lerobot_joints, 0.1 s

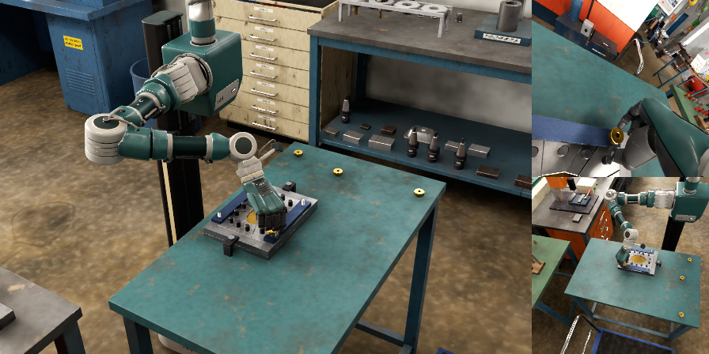R joints 114 86 -125 126 -131 68 -105, 455 -350 61, -1 -1 -100, 91 -42 -1, 19, tips 15 23 125, 15 71 125, 7 43 74, -10 40 66, -21 39 59. Torso joints 648. Base. Camera 1051 -1425 993, -42 74 -53, 88 48 -3
{"j1.pos": 114.4, "j2.pos": 85.9, "j3.pos": -125.2, "j4.pos": 126.2, "j5.pos": -131.2, "j6.pos": 67.8, "j7.pos": -105.2, "grip.pos": 20, "thumb_x.pos": 14.9, "thumb_y.pos": 22.7, "thumb_z.pos": 124.5, "index_x.pos": 14.8, "index_y.pos": 70.7, "index_z.pos": 125.4, "middle_x.pos": 6.5, "middle_y.pos": 43.3, "middle_z.pos": 73.9, "ring_x.pos": -9.7, "ring_y.pos": 40.1, "ring_z.pos": 65.9, "little_x.pos": -21.4, "little_y.pos": 38.8, "little_z.pos": 59.5, "t1.pos": 648.2, "forward.pos": 0.0, "left.pos": 0.0, "turn_left.pos": 0.0}

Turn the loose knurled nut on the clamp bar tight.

{"j1.pos": 113.9, "j2.pos": 91.9, "j3.pos": -122.9, "j4.pos": 122.3, "j5.pos": -119.4, "j6.pos": 53.1, "j7.pos": -138.1, "grip.pos": 21, "thumb_x.pos": 15.1, "thumb_y.pos": 22.7, "thumb_z.pos": 124.5, "index_x.pos": 14.7, "index_y.pos": 70.3, "index_z.pos": 125.4, "middle_x.pos": 5.7, "middle_y.pos": 43.5, "middle_z.pos": 73.8, "ring_x.pos": -9.7, "ring_y.pos": 40.1, "ring_z.pos": 66.0, "little_x.pos": -21.3, "little_y.pos": 38.9, "little_z.pos": 59.2, "t1.pos": 648.2, "forward.pos": -0.1, "left.pos": -0.1, "turn_left.pos": 0.0}
